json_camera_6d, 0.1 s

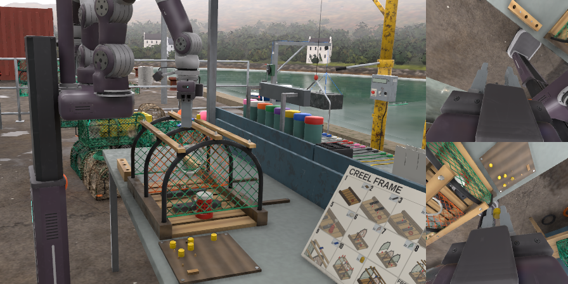R -77 -57 1261, -3 98 20, -3 20 -98, 17. L -617 -314 1965, -2 98 22, 64 18 -75, 40. Base. Camera 591, 2 -98 -21
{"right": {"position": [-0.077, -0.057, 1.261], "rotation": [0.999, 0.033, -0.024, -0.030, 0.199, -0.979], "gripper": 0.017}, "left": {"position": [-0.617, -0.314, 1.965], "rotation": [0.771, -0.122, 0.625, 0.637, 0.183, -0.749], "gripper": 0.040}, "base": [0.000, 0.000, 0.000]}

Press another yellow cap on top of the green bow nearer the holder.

{"right": {"position": [-0.087, -0.070, 1.321], "rotation": [0.999, 0.037, -0.026, -0.033, 0.213, -0.977], "gripper": 0.000}, "left": {"position": [-0.617, -0.314, 1.965], "rotation": [0.771, -0.121, 0.625, 0.637, 0.181, -0.750], "gripper": 0.040}, "base": [0.000, 0.000, 0.000]}
